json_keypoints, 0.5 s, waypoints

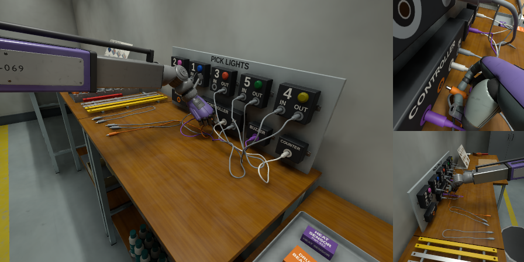R 815 -6 43, 49 10 -87, -6 -99 -14, 0, tips 17 38 104, 19 57 103, 7 33 70, -8 29 65, -17 31 57. Base. Camera 257 -513 390, 61 64 -46, 74 -67 6
{"arm": {"points": [756.3, -17.8, 146.9, 815.3, 3.5, 44.1, 814.1, -16.3, 41.3], "thumb": [17.1, 37.5, 104.4], "index": [19.4, 56.8, 102.7], "middle": [6.6, 32.6, 69.7], "ring": [-7.9, 28.5, 64.5], "little": [-17.0, 31.1, 56.5]}, "base": [0.0, 0.0, 0.000]}

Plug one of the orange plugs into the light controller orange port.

{"arm": {"points": [766.9, -17.7, 149.5, 825.8, 3.7, 46.7, 824.7, -16.1, 43.9], "thumb": [22.1, 64.5, 81.5], "index": [25.4, 33.8, 82.7], "middle": [6.6, 32.3, 70.1], "ring": [-8.1, 28.6, 63.6], "little": [-16.5, 31.1, 57.2]}, "base": [0.0, 0.3, 0.000]}
